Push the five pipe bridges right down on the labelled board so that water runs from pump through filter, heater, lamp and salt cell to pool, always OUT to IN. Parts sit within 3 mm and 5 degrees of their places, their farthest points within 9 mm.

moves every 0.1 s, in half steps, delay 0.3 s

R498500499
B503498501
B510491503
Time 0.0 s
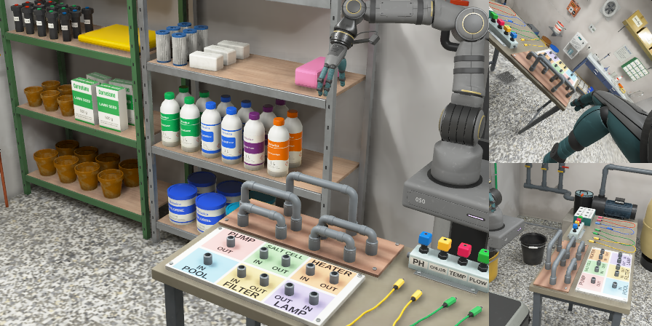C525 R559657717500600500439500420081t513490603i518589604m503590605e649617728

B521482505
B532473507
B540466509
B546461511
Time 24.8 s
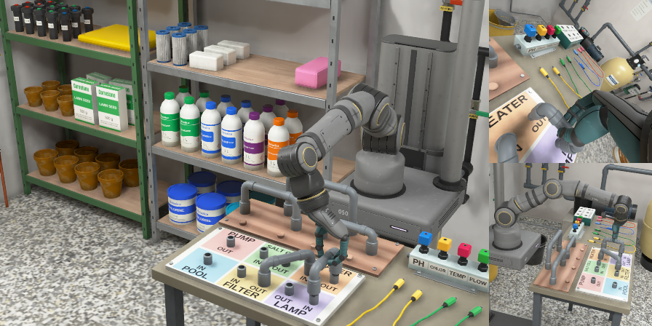C525 R541697567485598510582518446014t513525604i517551605m504551605e568642639

R501514503t500516495i500490497m500494497
R499514502
R499514502
R500514500
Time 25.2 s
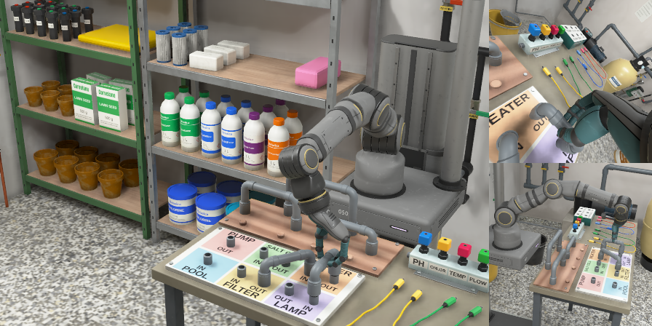C525 R542699567483598510584520449014t513525604i517551605m504551605e568642639

R500518500
R500522500
R499520502
R499520502
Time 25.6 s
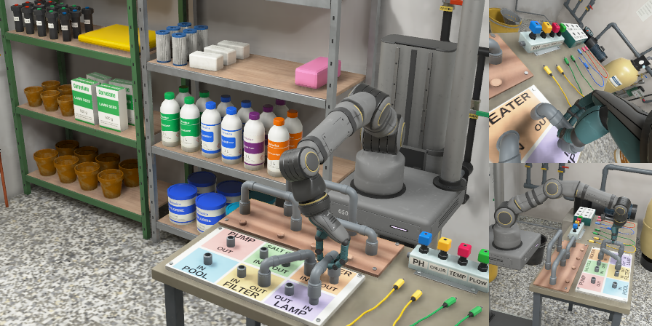C525 R542701567483598510583520449014t512525604i517551605m503551605e569642638

R497520501
R497520501
R497518501
hold
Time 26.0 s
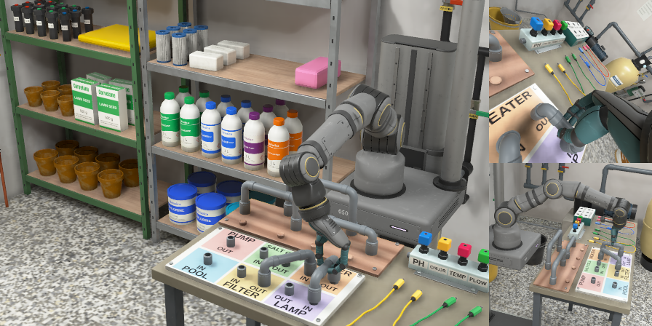C525 R542703567483598510583520449014t512525604i517551605m503551605e569643638

hold
Rt501516495
Rt500508498i500495499m500497499
R497504501t500499500i500501500m500500501
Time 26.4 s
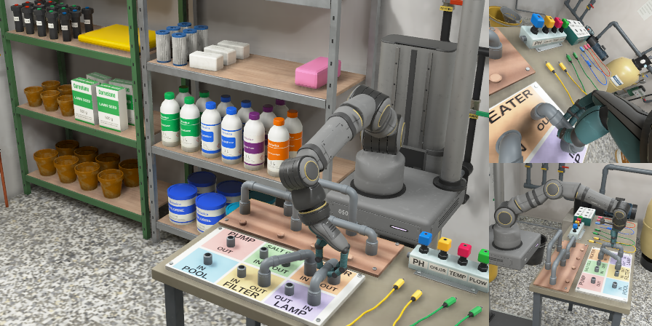C525 R542705567483598510583520449014t512525604i517551605m503551604e569643638

R497502501m500501500
R497498501t500499500i500502500m500502500
R497488501500504500500t500498500i500502500m500502500
R499478502500512500500t500497500i500503500m500503500
R501464505500522500500t500494500i500507500m500507500e519474511
R505458512500532500500t500496500
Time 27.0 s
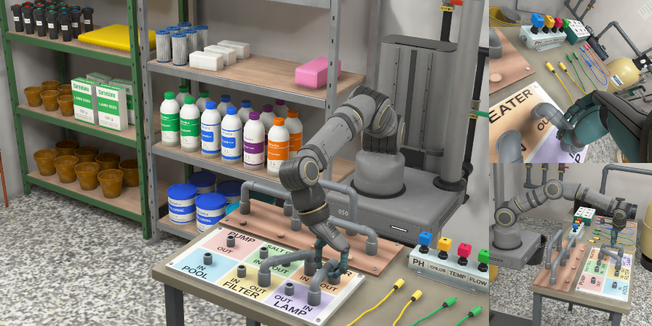C525 R542705567483598510583520449018t512522605i518554605m503553605e568643638

R506458522498540499500
R509468533498546499500
R511478544498548499500
R515488550500548500500
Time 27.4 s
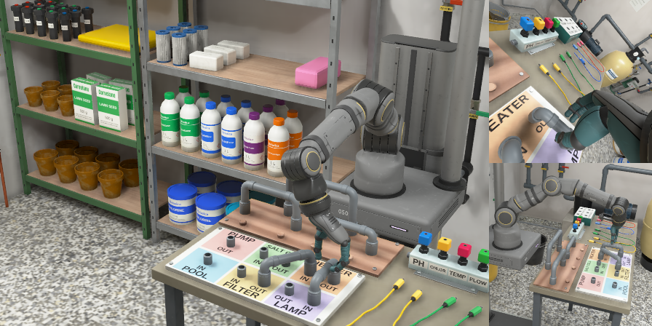C525 R542699568484598512575520437030t512518604i518560605m503560605e572638641

R517492554500548500500
R516496556500548500500
R516496556500548500500
R518498557499548497500
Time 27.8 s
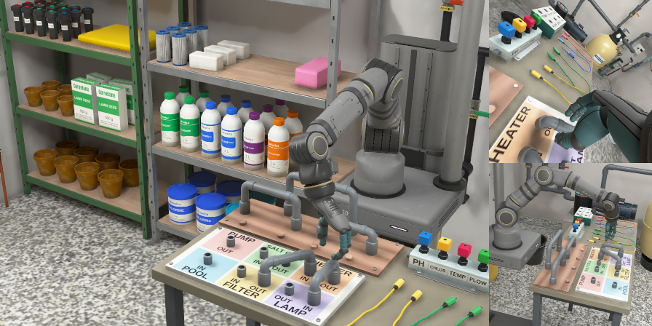C525 R545696576488598515555519419031t512517604i518561605m503561605e578627649

R518498557499548497500
R518498557498548499500
R515496557500548500500
R516496556500548500500
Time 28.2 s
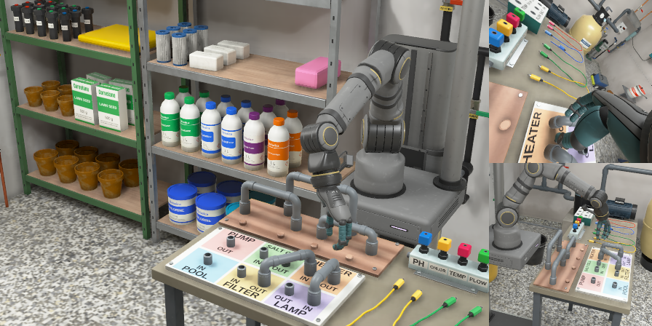C525 R548696585493598517532518407031t512517604i518561605m503561605e583620660

R516496556500548500500
R516496556500550500500
R516496556500548500500
R516498556501548498500
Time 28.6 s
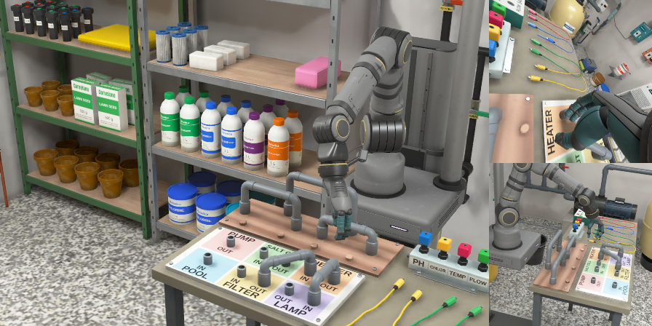C525 R551695593497598518509518402031t512517604i518561605m503561605e585616669

R516498556499548497500
R516498556499550497500
R517498554498550499500
R515498553500548500500
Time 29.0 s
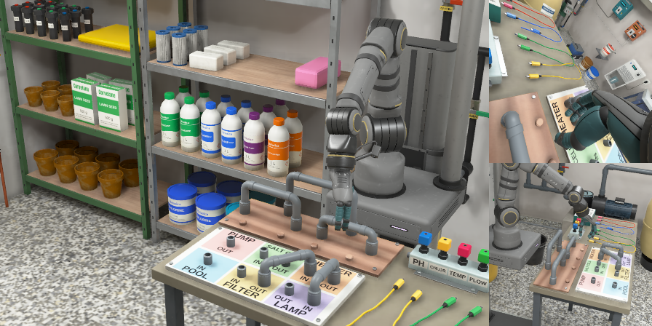C525 R554695602502598518483518403031t512517604i518561605m503561605e585613683

R514502548500542500500
R511508541500536500500
R506514529500526500500
R504516516500516500500
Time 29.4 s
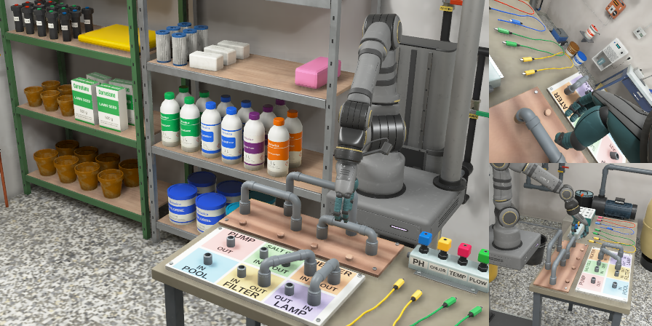C525 R557695611508598515456517412031t512517604i518561605m503561605e585613697

hold
R499506502
hold
hold
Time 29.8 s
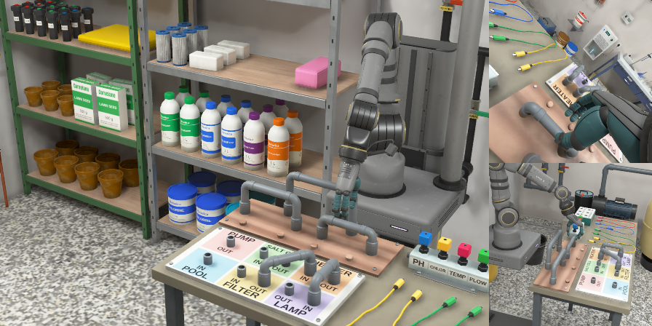C525 R558697615509599514446517418031t512517604i518561605m503561605e586614700

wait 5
R499500497
hold
hold
hold
hold
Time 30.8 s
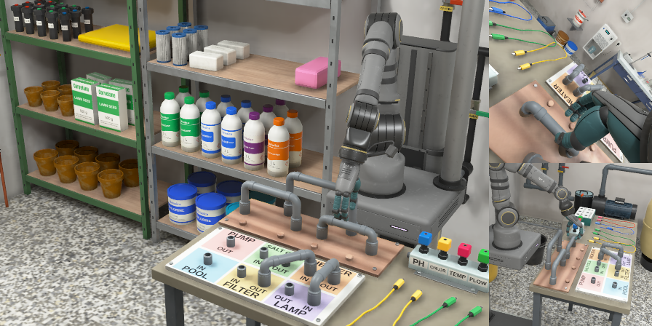C525 R558697615509599514446517418031t512517604i518561605m503561605e586614699

R499510502
R499522502t501502500i500499500
R499536502t501506499i500497499m500499499
R498544499t500503500i500498500m500498500
R498538499t500504500i500496500m500496500
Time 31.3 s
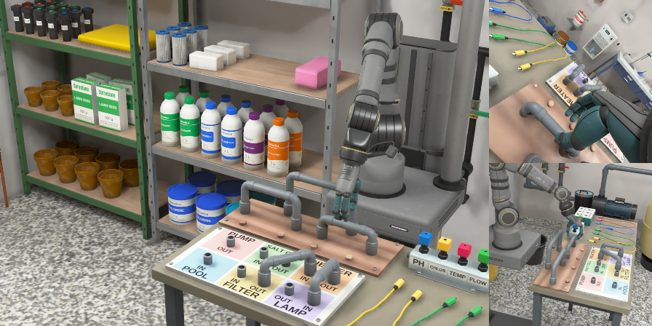C525 R558698615510599514446517418031t512517604i518561605m503561605e586614699

R498528499t500503501
Rt500504500i500496500m500496500
Rt500504500i500496500m500496500
Rt500499499i500496500m500496500
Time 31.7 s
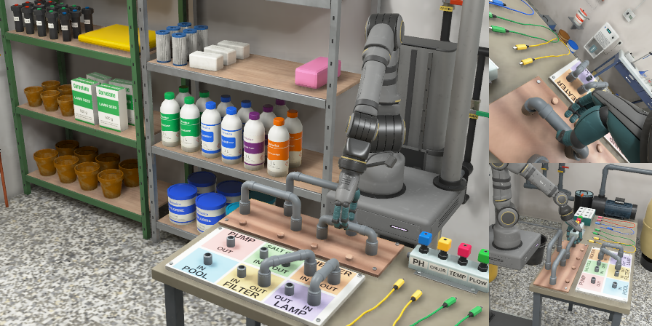C525 R558704615510598514446517418022t513522604i518557605m503557605e586613695

Rt500498500i500495500m500496500
Rt500502500i500499500m500501500
Rt501510498i500497499m500499499
Rt502517495i500494497m500497498
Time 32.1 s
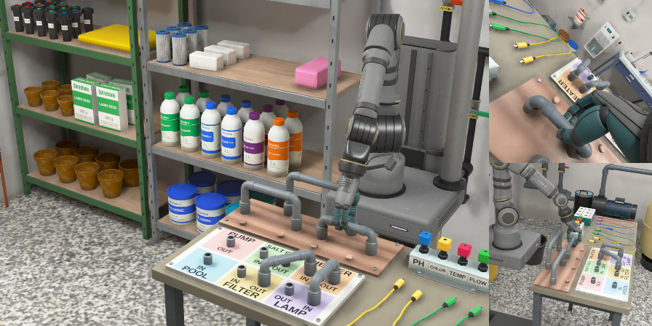C525 R558705615509599514446517418018t513522604i518553605m503553605e586613695

Rt502519494i500490496m500495498
hold
hold
R498484499
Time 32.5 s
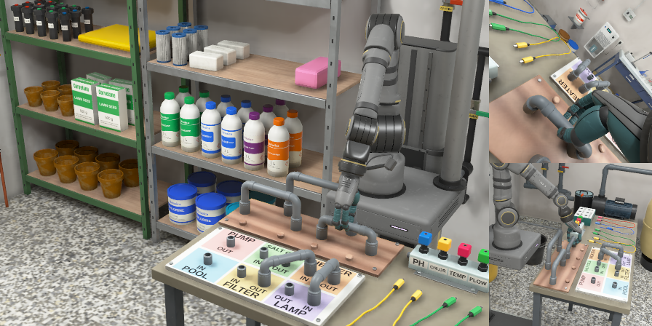C525 R558705615510599514446517418014t513526604i518553605m503553604e586613695

R494466499500502500500
R476452493500508500500m501495498
R454450487500514500500
R419462476500524500500
R391476469500532500500
R369486463500540500500
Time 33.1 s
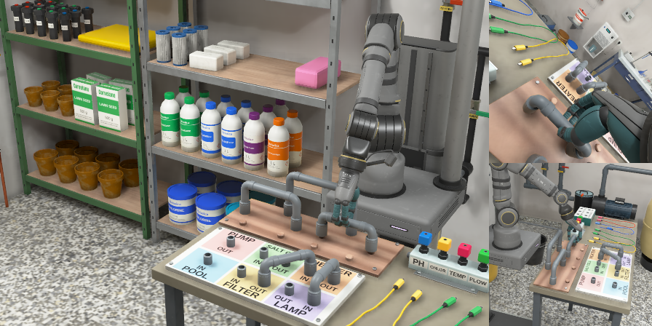C525 R557700614510599514444517419014t513526604i518553605m503553605e586613697

R361490460500542500500
R357492460500544500500
R357492460499544502500
R357492460499544502500e474534385
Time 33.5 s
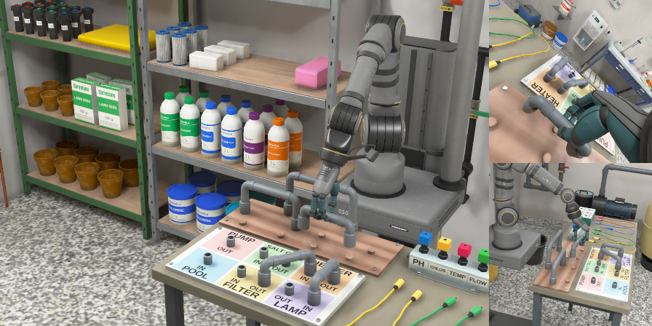C525 R543697611512598513433518428014t513526604i518553605m504553605e585613689

R357492460499544502500e467544386
R359492459499544502500e458554390
R364494462499544502500
R390502470499540502500
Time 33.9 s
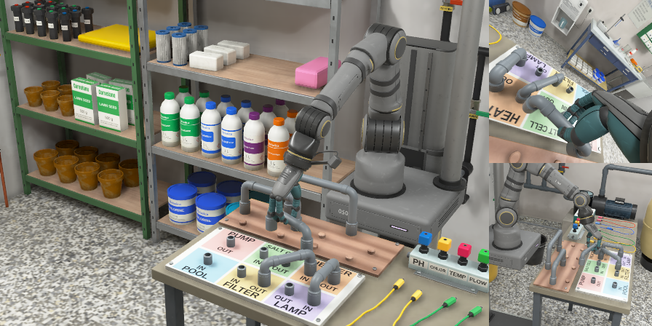C525 R518695604516598509416518449014t513526604i518553605m504553605e580618667

R420512479499536502500
R454516487499528502500
R476514493499518502500
hold
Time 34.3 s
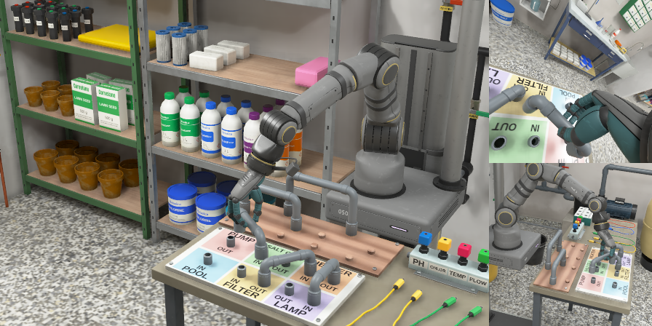C525 R498695598517598506407518469014t513526604i518553605m504553605e573627653

hold
R499500502500502500500
hold
hold
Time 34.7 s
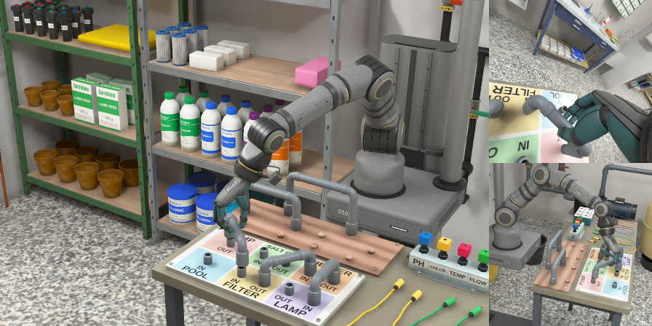C525 R493697597517598504404517479014t513526604i518553605m504553605e571629650

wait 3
R500498500
hold
hold
R502500501
R501506503503502499500
R502510504503504499500
R501514503
R501514503
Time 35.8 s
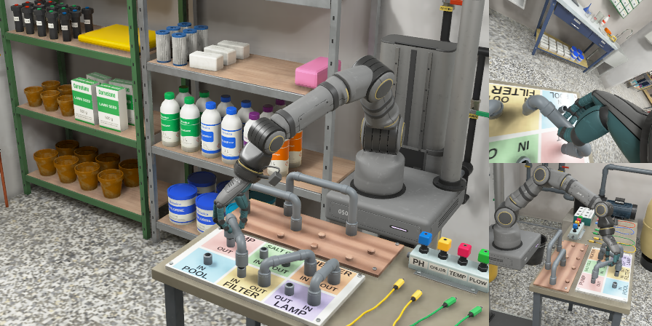C525 R494697597517598504404517480014t513526604i518553605m504553605e571629650

R499514502
R500514500
R500514500
R500516500
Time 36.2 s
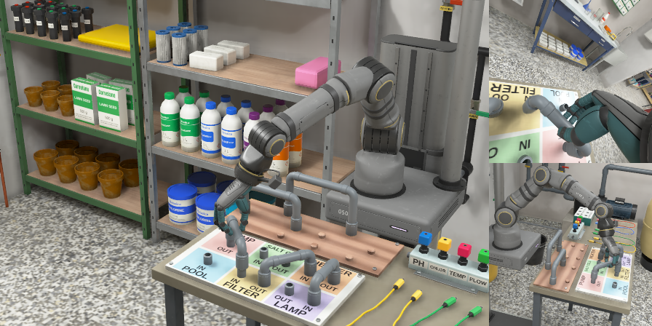C525 R494699597517598505403518482014t513526604i518553605m504553605e571630649

R500518500
R500518500
R500518500
R500518500
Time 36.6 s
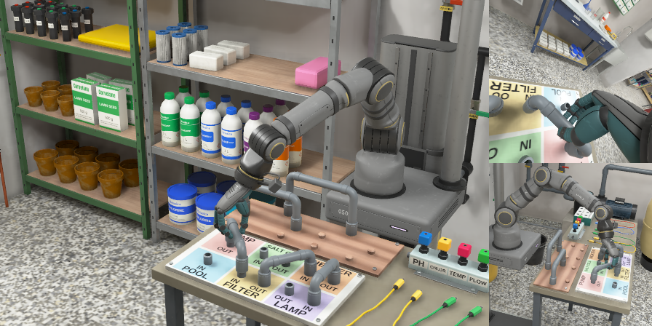C525 R494701597517598504403518482014t513526604i518553605m504553605e571630648

R500518500
R500516500
R500512500
hold
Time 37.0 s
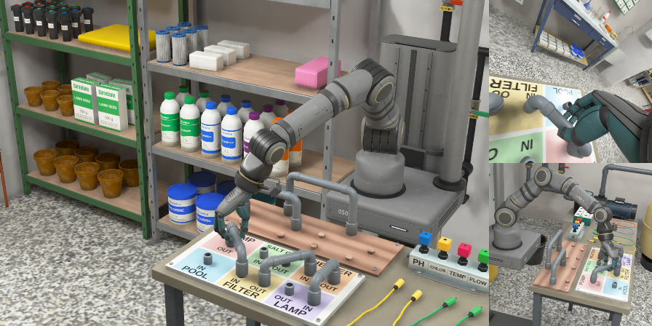C525 R494704597517598504403518482014t513526604i518553605m504553604e571631648

Rt503516494
hold
R500508500
Rt503516495i499490497
Rt501508498i499495498m500498499
R500504500t499500500i500501500m500501500
R500502500t500499500
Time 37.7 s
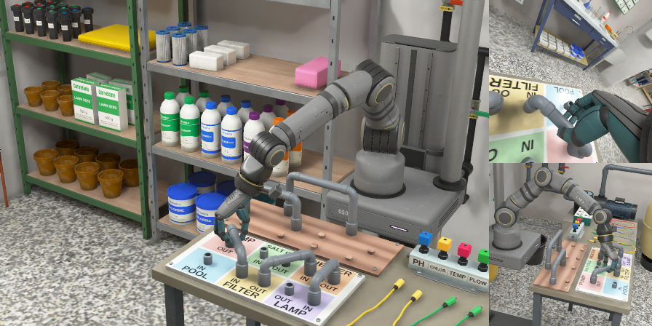C525 R494705597517598504403518482017t513524604i518553605m504554604e571631648

R500500500t500499500i500502500m500502500
R500488500500496500500t500498500i500502500m500502500
R499470502500492500500t500497500i500503500m500503500
R505454515500482500500t500494500i500505500m500505500
R513444533500472500500t500495500m500504501
R526448559500462500500i500504500m500503501
R535456583500456500500
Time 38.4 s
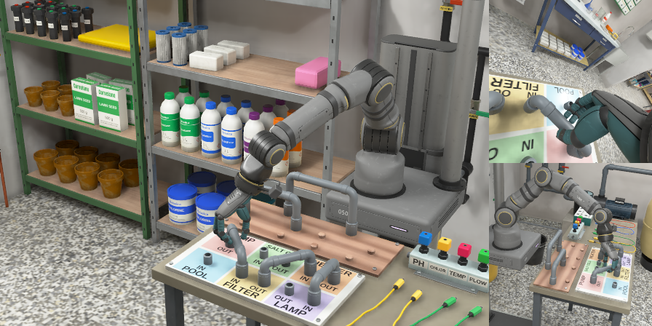C525 R494703597517598505404518479022t513522604i518556605m504557604e571630649

R541468600498454499500
R546474608498452499500
R546476611498452499500
R549476610500450500500m500501500
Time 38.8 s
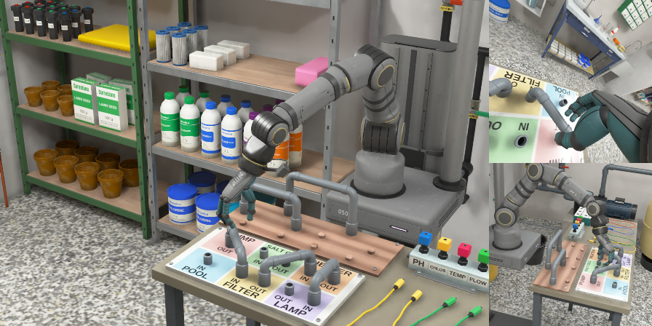C525 R498695607516598508410517460030t513518604i518561605m504560605e574620663

R549476610501450498500
R549476610501452498500
R544482602501456498500
R538490589500460500500
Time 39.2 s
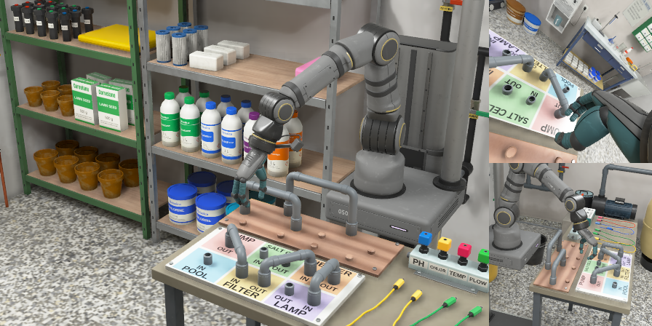C525 R505691622513599510422517440031t513518604i518561605m504561605e579615677

R527500565501470498500
R516510540501482498500
R507512520
hold
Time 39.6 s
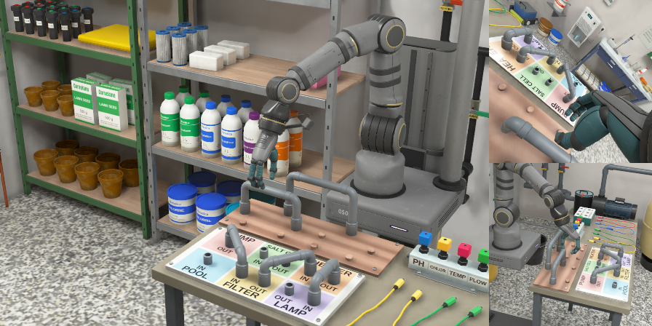C525 R512688639510599513439517423031t513518604i518561605m504561605e585613692

hold
hold
hold
hold
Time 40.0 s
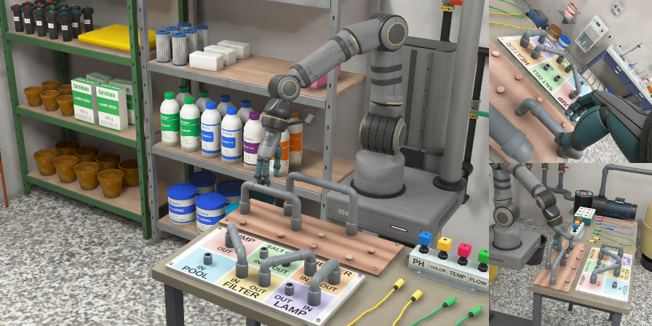C525 R515690644510599514445517418031t513518604i518561605m504561605e587613696

hold
R498500496
hold
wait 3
R498510499500498500500
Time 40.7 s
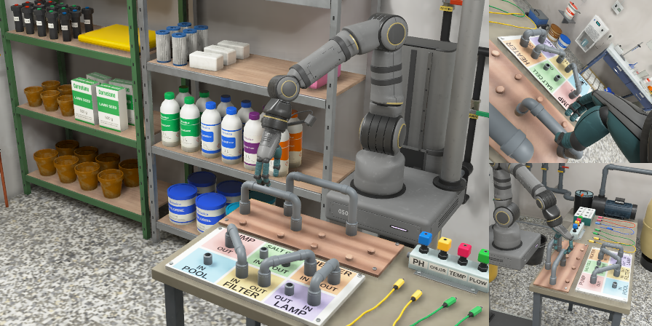C525 R515690644510598514445517418031t513518604i518561605m504561605e587613695

R498522499t500501500i499499500m500498500
R498536499t500503500m500499500
R500542500t501508499i499496500m500498500
R499538502t500504500m500496500
R499528502t500503500i500497500m500495500
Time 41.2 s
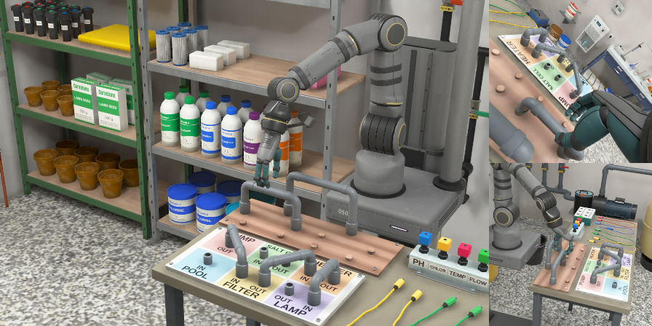C525 R514692644510598515446517418030t513518604i518561605m504561605e586613695

Rt499502501i501497501m500495500
R498506499i501497500m500495500
Rt500498500i500496500m500495500
Ri500495500m499500500
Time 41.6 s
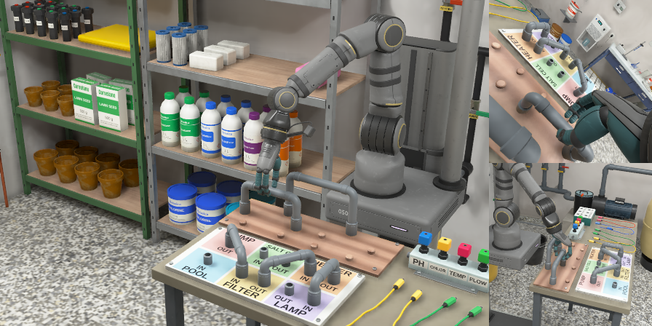C525 R515698644510598515446517418020t513523604i518557605m504556605e585613692

Rm500501500
Ri500495500
Rt500505499i500498499m500498499
Rt501512498i499495498m500495499
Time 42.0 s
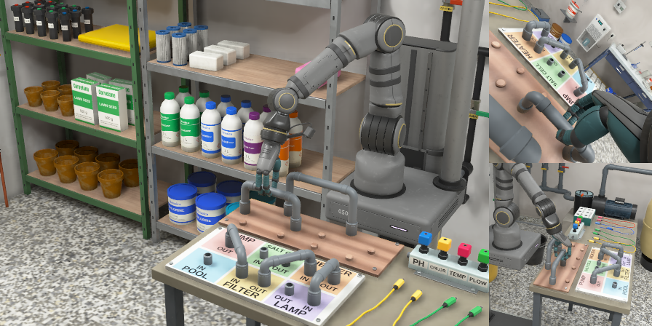C525 R514698644510598515446517418019t513521604i518553605m503553605e584613692

Rt502518495i499491496m500493498
Rt502517495i499489496
R498492499t502517495i500488496m500494498
R498474499
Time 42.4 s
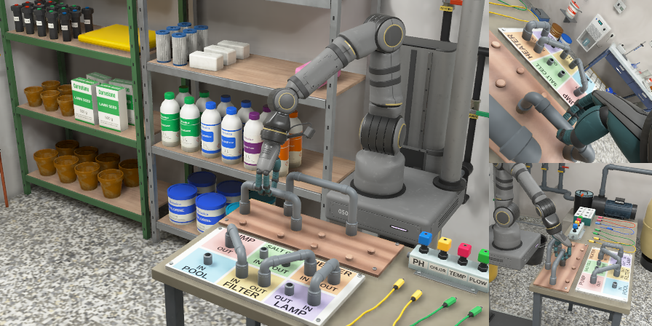C525 R514698644510598515446517418015t513523604i518551605m503552605e584613692

R499456486500504500500
R501444466500510500500t501517495
R502442434500520500500
R502450402500530500500
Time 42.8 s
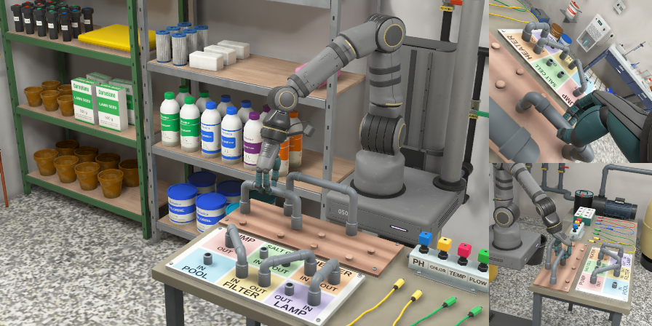C525 R514696644509598515446517418014t513524604i518550605m503551605e585613693

R503456376500536500500
R504462363500540500500
R505464357500542500500
R505464357497544501500
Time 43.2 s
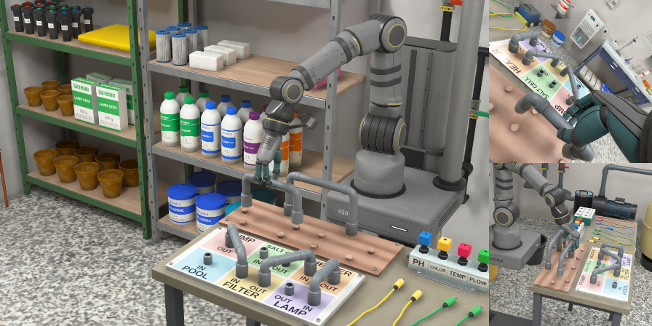C525 R514687633511598514437518424014t512524604i519550605m503551605e585613692

R505464357497544501500
R504464359497544501500
R503476365499542502500
R504498375500538500500
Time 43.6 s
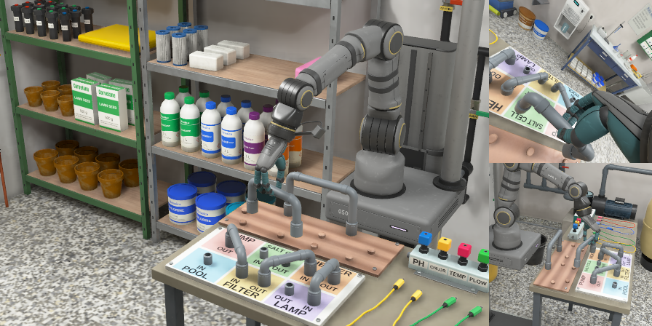C525 R515681611514598511422518441014t512524604i519550605m503551605e581614680

R504526398500532500500e491544404
R503556428497522501500e497538426
R501564459497514501500
R499556481
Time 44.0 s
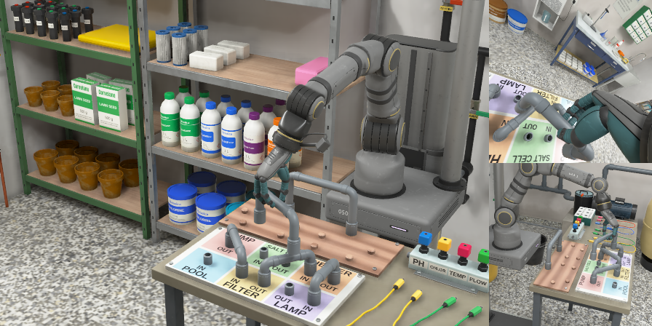C525 R516679588516598508409518462014t512524604i519550605m503551605e577621660

R499536495
Rt503517495m501494497
hold
hold
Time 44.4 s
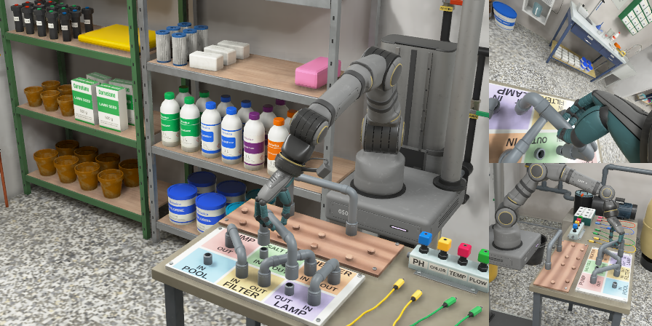C525 R516688582516598506407517467014t512524604i519550605m503551605e577624654

hold
hold
hold
R499498502
hold
